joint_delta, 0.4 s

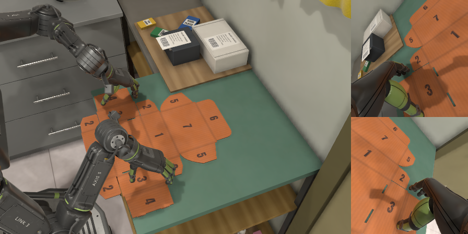R joints 16 12 -19 122 -2 -109 23, 422 -187 805, -15 -11 -98, 98 -13 -14, 88, tips 15 -1 124, 21 100 126, 4 104 125, -13 95 122, -28 98 105. L joints 58 37 -75 117 37 -99 76, 427 140 804, -19 11 -98, -97 -14 18, 96, tips 15 12 123, 21 -103 125, 4 -104 126, -13 -107 122, -28 -105 102. Torso joints 371. Base. Camera 306 -731 1728, 22 60 -77, 93 -36 -1

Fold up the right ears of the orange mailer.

R426565622533731734361483t500506500i500493499m500486500r500494500l500494503 L479445484574467542532500t500499500i500498499m500498500l501499500 B500500500
